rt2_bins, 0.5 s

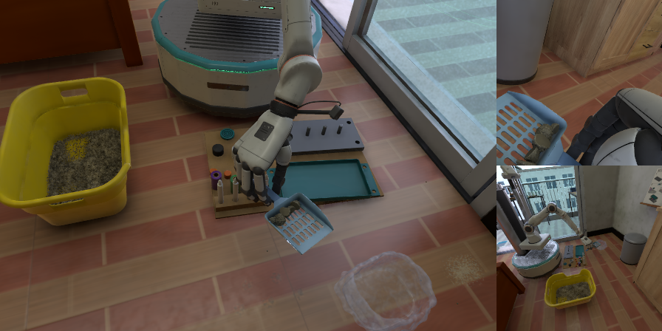R 750 156 218, 19 14 -97, 74 -67 5, 16, tips 22 45 177, 31 84 180, 6 82 179, -16 62 159, -31 63 143. Base. Camera 1213 119 895, -62 -2 -78, -9 100 4

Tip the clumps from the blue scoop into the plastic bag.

0 150 198 108 128 128 141 252 128 128 128 128 128 128 128 128 128 128 128 128 128 128 128 128 128 128
